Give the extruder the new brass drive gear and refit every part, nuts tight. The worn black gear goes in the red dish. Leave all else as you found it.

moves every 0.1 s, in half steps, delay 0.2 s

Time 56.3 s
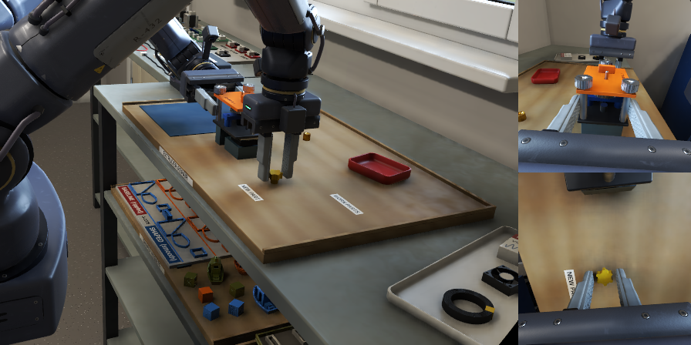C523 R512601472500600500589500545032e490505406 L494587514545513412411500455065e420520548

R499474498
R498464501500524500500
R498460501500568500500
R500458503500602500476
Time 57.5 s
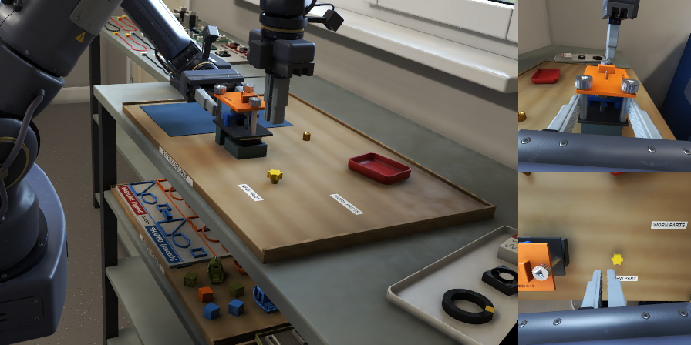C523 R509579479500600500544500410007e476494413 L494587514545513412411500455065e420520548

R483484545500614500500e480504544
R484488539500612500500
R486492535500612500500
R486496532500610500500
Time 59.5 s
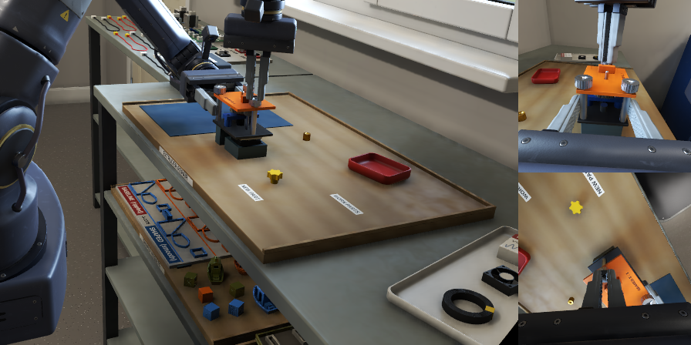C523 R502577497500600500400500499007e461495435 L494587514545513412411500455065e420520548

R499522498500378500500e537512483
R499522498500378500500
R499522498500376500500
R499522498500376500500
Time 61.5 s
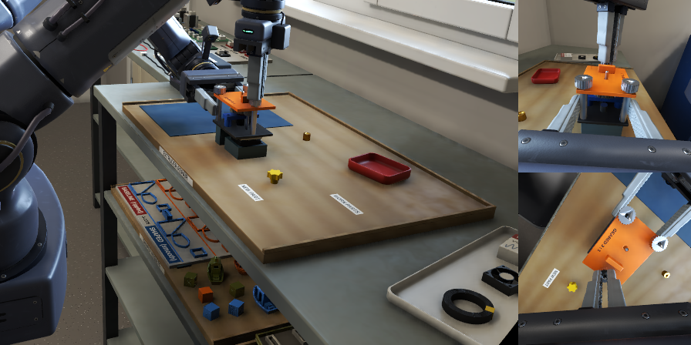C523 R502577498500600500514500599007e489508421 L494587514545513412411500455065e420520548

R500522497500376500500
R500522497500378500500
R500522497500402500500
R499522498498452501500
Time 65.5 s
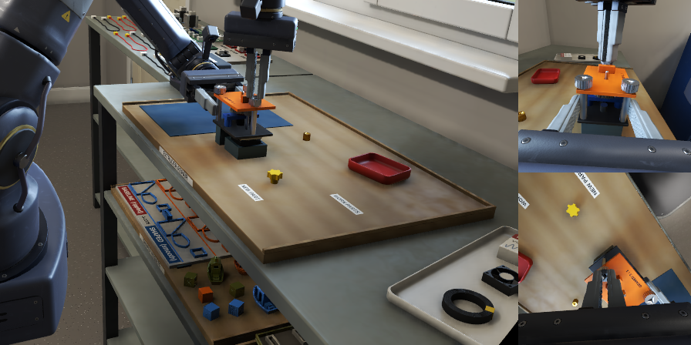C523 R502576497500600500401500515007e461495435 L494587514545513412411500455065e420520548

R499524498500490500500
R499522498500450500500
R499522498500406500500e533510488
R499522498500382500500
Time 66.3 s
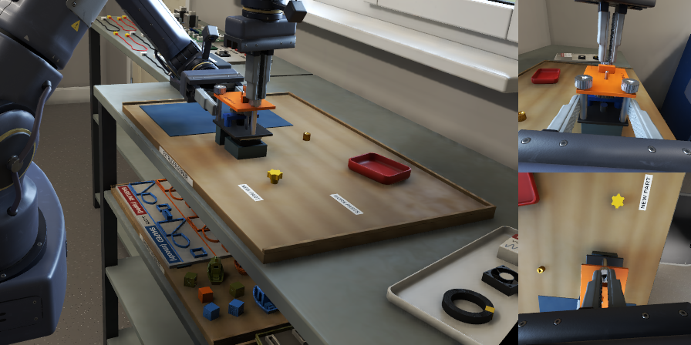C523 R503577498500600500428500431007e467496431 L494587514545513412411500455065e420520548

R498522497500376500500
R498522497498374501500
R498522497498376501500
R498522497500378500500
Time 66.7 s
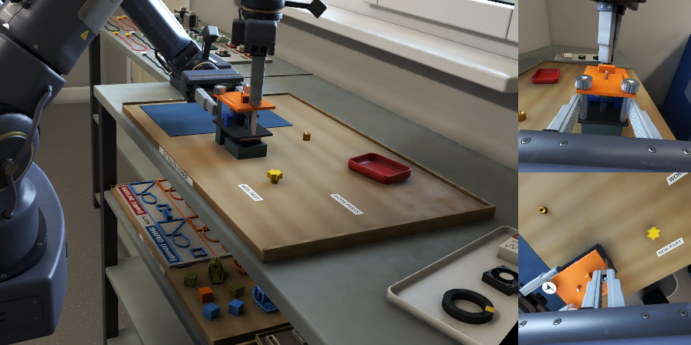C523 R503577498500600501510501400007e472497428 L494587514545513412411500455065e420520548

R498522497500378500500
R498522497498376501500e535524490
R498522497498376501500e537526490
R498522497498378501500
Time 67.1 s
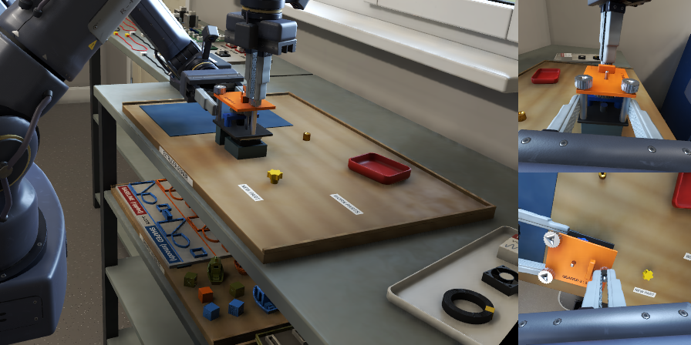C523 R502577498501600500584500446007e477500425 L494587514545513412411500455065e420520548

R498522497500378500500
R499522496500378500500
R499522496500376500500
R500522497498378501500
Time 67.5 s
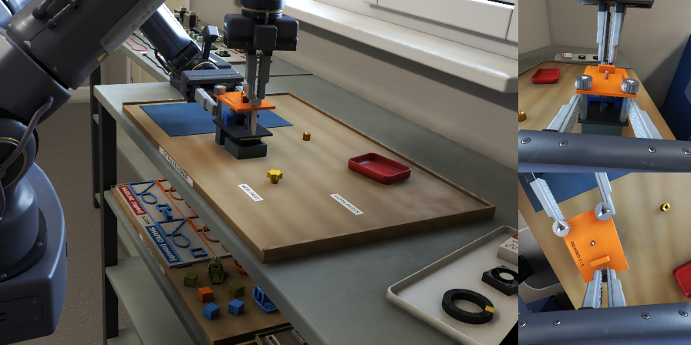C523 R502577498500600501595500531007e483504423 L494587514545513412411500455065e420520548

R500522497497378500500
R500522497500378500500
R499522496500376500500e530532493
R500522497500376500500
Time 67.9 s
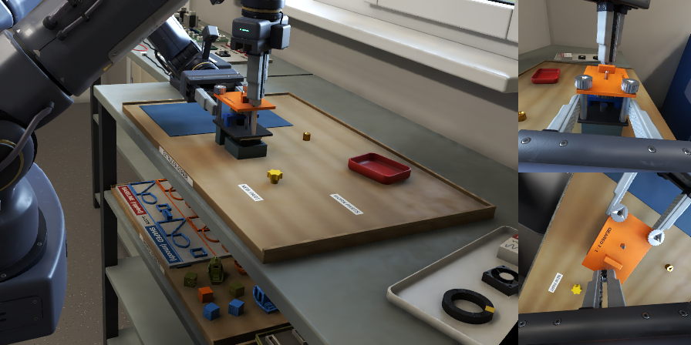C523 R502577498500600500524500597006e488508421 L494587514545513412411500455065e420520548

R500522497500378500500
R500522497500376500500
R500522497500384500500
R500522497500426500500
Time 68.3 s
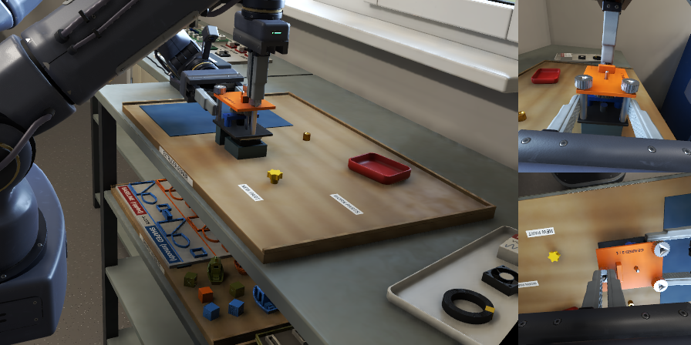C523 R502577498500600500449500586007e492512420 L494587514545513412411500455065e420520548

R500522497500470500500
hold
hold
R500508497498550501500
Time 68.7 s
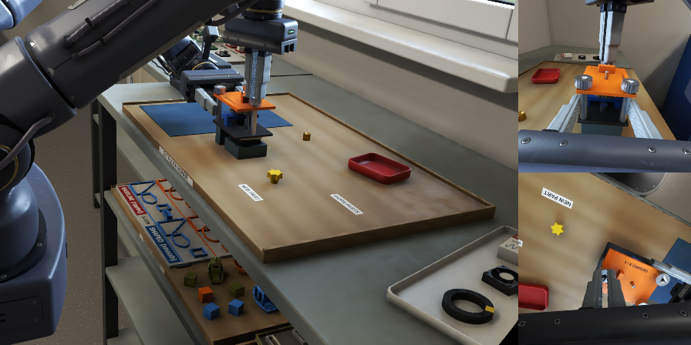C523 R502577498500600501417500556007e494514420 L494587514545513412411500455065e420520548

R500496497498600501500e488486504
R499494498500620500500
R499494498502622499500
R498498497500624500500
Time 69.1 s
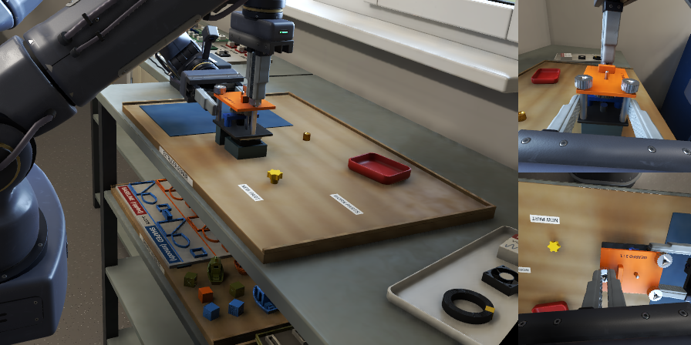C523 R503576498500600500450500587007e493513420 L494587514545513412411500455065e420520548

R499498498500624500500
R499498498500620500500e485486506
R499498498500620500500
R499500496500620500500
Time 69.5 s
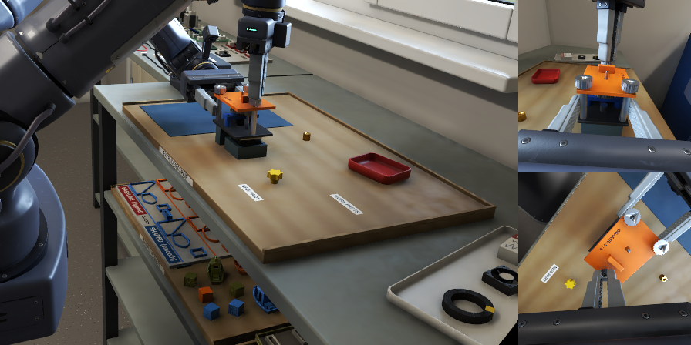C523 R502576498500600500538500593007e488508421 L494587514545513412411500455065e420520548

R499500498499622498500
R499498498500622500500
R499498498500624500500
R500500497500622500500
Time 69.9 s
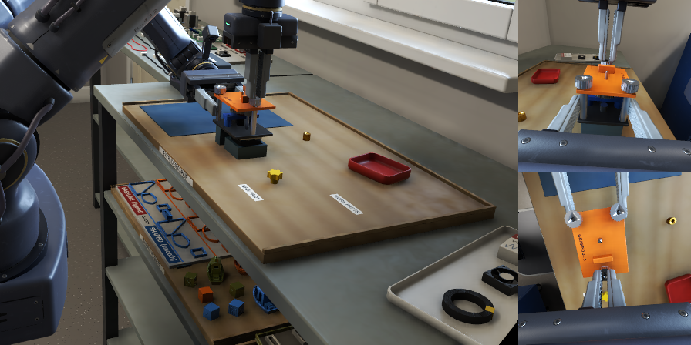C523 R502576498500600500596500529007e484504422 L494587514545513412411500455065e420520548

R499500498500620500500e483490510
R499498498500622500500
R500498497500622500500
R499498498500622500500
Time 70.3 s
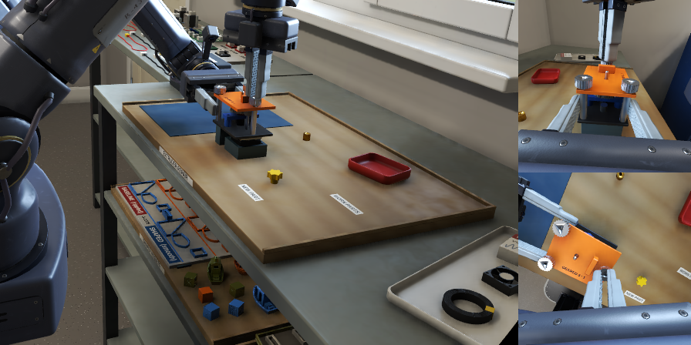C523 R502576498500600500582500443007e479501424 L494587514545513412411500455065e420520548

R498500497500622500500
R499500498500620500500
R500500497500620500500
R499500498500622500500
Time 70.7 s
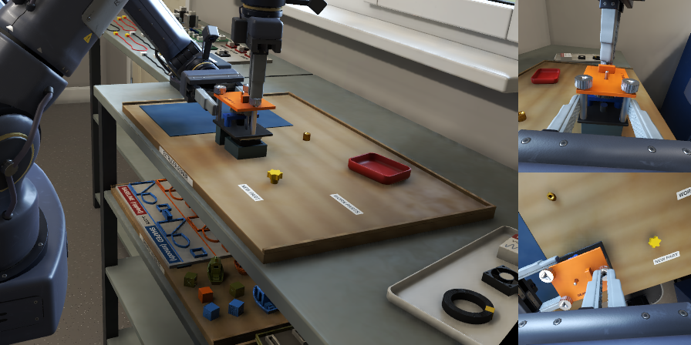C523 R502576498500600500495500400007e472497428 L494587514545513412411500455065e420520548

R498500497500622500500e479494512
R499500498500620500500
R500500497500622500500
R499498498499622498500
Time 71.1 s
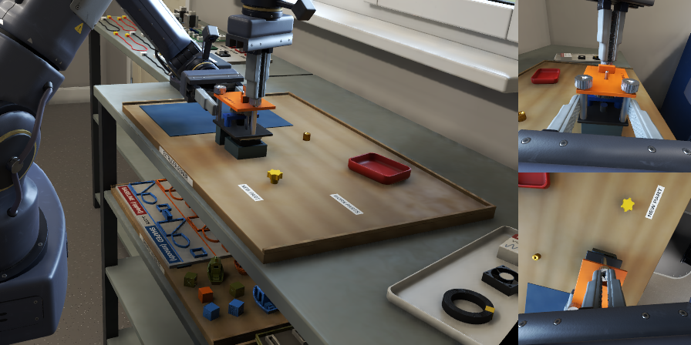C523 R502576498500600500426500432007e468496430 L494587514545513412411500455065e420520548

R499498498499612498500
R499498498502572499500
R500500497502528499500
R499498496500504500500
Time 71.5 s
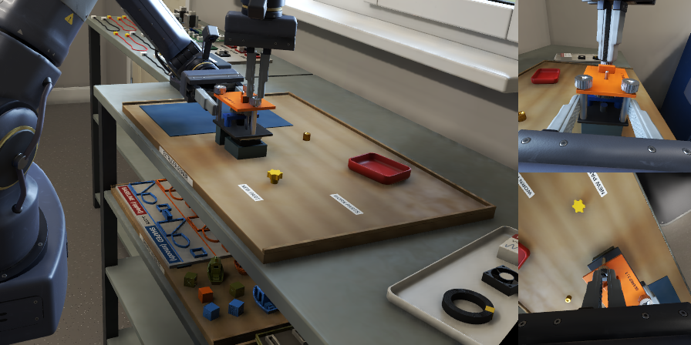C523 R502576498500600500401500512007e462495434 L494587514545513412411500455065e420520548

hold
hold
R499512498
R499524498500492500500
R499522498500450500500
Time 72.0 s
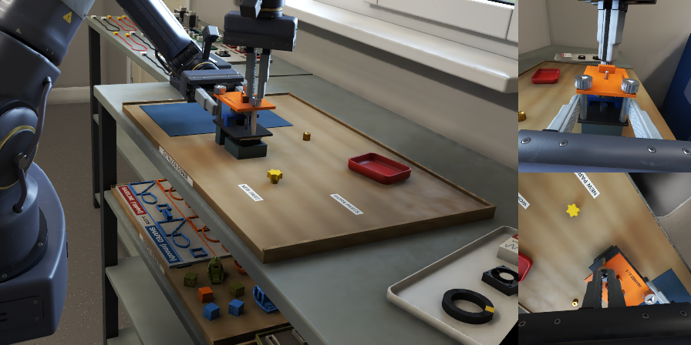C523 R502576498500600500401500514007e462495434 L494587514545513412411500455065e420520548

R500522497498404501500
R500522497498380501500
R499522498500376500500
R499522498500376500500e537514483
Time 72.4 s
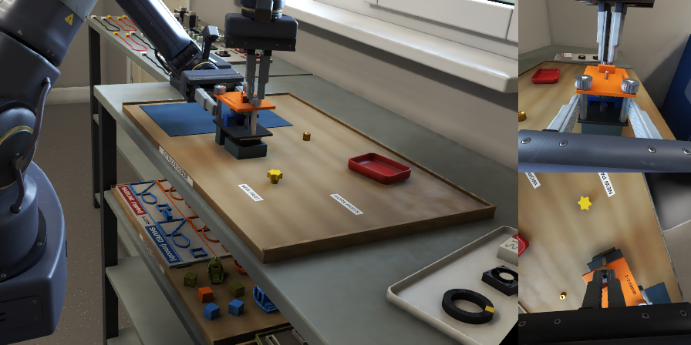C523 R502577498500600500402500480007e464495433 L494587514545513412411500455065e420520548

R499522498500376500500
R499522498500376500500
R499522498500376500500
R498522497498376501500
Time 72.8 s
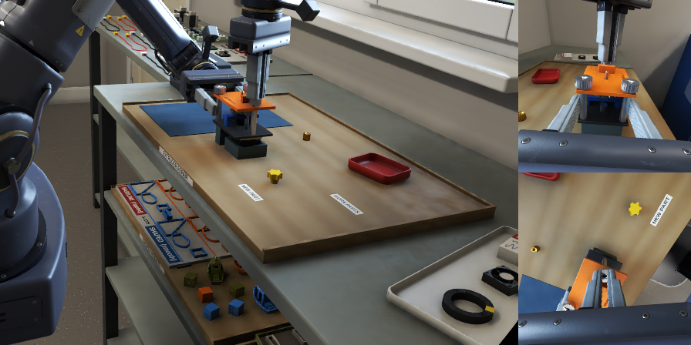C523 R502577498500600500454500411007e471497429 L494587514545513412411500455065e420520548

R498522497498378501500
R498522497500376500500
R498522497500376500500
R498522497498376501500
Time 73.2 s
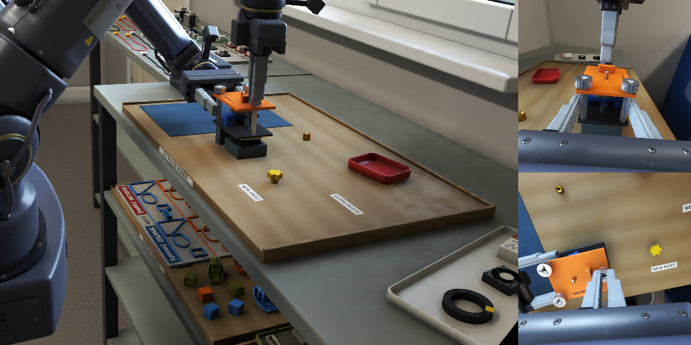C523 R502577498500600500551500414007e477500426 L494587514545513412411500455065e420520548

R498522497498376501500
R498522497498378501500e534526493
R498522497498376501500e534528493
R498522497500378500500e530526493
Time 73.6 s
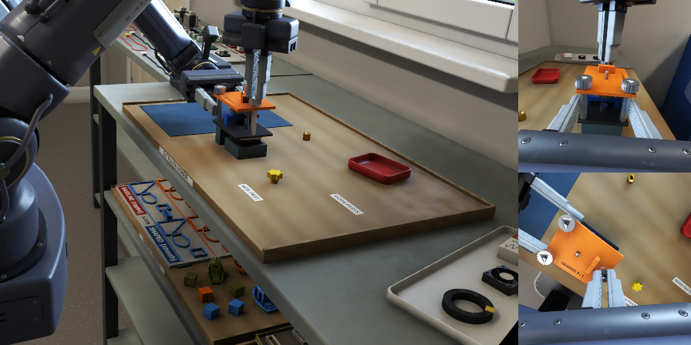C523 R502577498500600500597500476007e481502424 L494587514545513412411500455065e420520548

R498522497500378500500e528526494
R498522497498376501500
R499522498498376501500
R499522498500376500500
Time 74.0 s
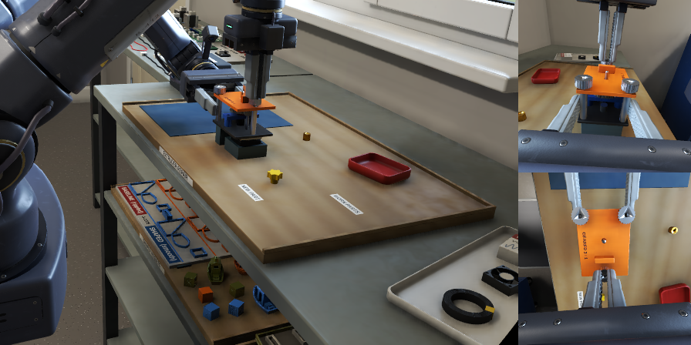C523 R502577498500600501580499560007e486506422 L494587514545513412411500455065e420520548

R499522498500374500500
R499522498500374500500
R499522498500374500500
R499522498500376500500e528534497
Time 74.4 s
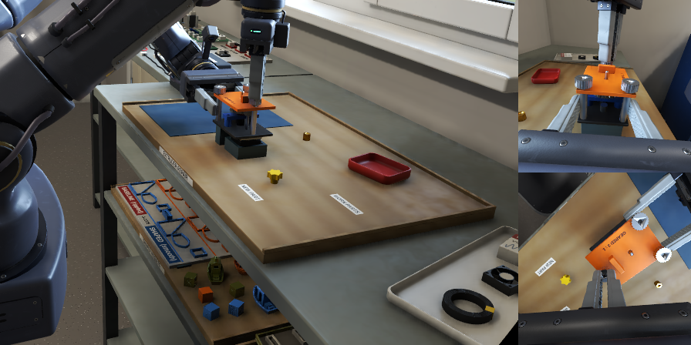C523 R502577498500600500503500600007e490510421 L494587514545513412411500455065e420520548

R499522498498384501500
R499524498498428501500
R499524498500470500500
hold
